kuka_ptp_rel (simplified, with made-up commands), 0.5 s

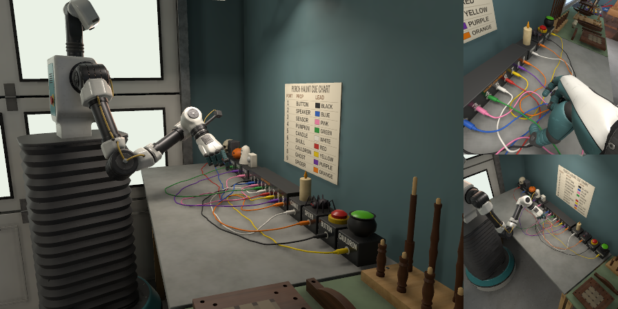R joints 5 25 116 -14 -105 105, 408 -440 123, 39 -3 -92, -17 -98 -4, 39, tips 15 10 115, 15 84 116, 7 44 74, -10 40 66, -21 39 60. Torso joints 327. Base. Camera -277 -1530 419, 54 82 -19, 83 -56 -2

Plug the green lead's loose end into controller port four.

PTP_REL {A1 -0.31, A2 0.39, A3 0.57, A4 0.35, A5 -0.34, A6 0.25}
